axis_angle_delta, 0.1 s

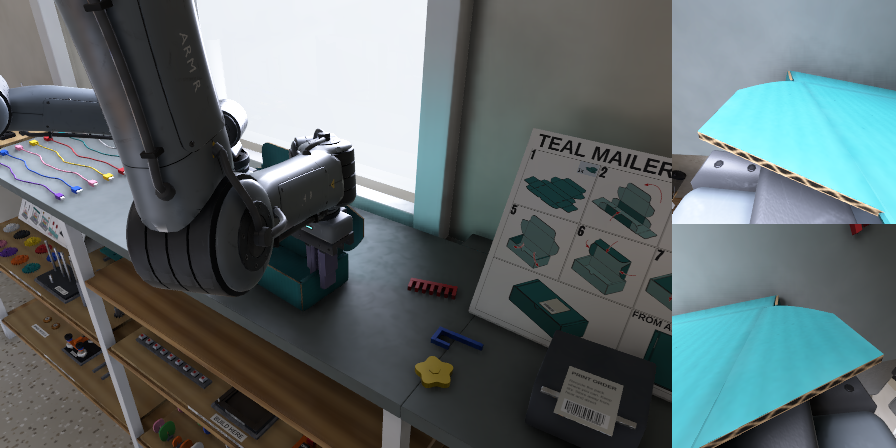R 372 -129 41, 1 -1 -100, -6 -100 1, 12. L 385 82 43, 0 -4 -100, -6 -100 3, 10. Base. Camera -153 -593 565, 66 54 -52, 63 -78 -2

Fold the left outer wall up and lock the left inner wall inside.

right position: -0.4 0.0 -0.7; rotation: 0.37 0.91 0.20 0.3; gripper: 0.5
left position: -0.5 0.2 -1.1; rotation: -1.00 0.10 0.00 4.6; gripper: 0.8
